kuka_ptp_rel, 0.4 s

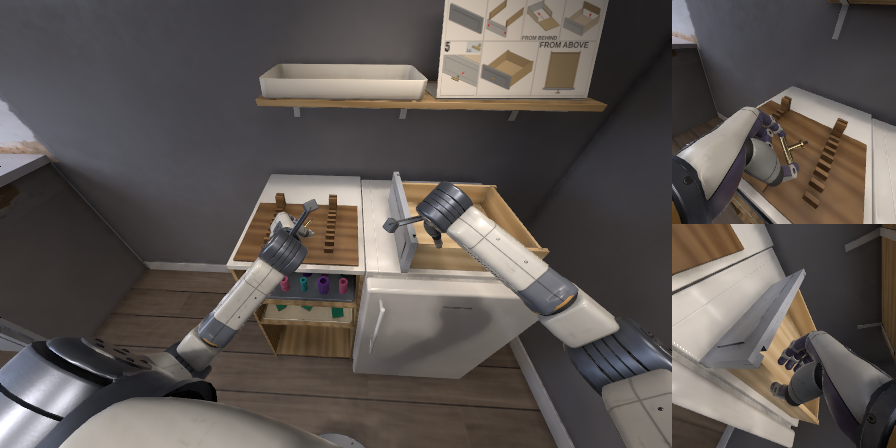R joints 63 17 -63 96 22 -97 31, 619 -59 133, 14 -40 -91, 95 32 0, 29, tips 15 25 125, 21 69 126, 4 69 125, -13 69 122, -27 71 109. L joints 7 26 -13 130 -18 -89 99, 536 297 117, 69 -15 -71, -33 -94 -13, 28, tips 15 -18 124, 15 -77 125, 6 -45 63, -10 -42 56, -22 -42 51. Torso joints 707. Base. Head 22 43. Camera 127 31 574, 68 27 -68, 37 -93 0

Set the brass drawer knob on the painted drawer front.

R: GRIP(28.7)
L: PTP_REL {A1 10.74, A2 0.58, A3 -3.32, A4 -8.13, A5 13.47, A6 2.45, A7 -12.32}
L: GRIP(13.3)
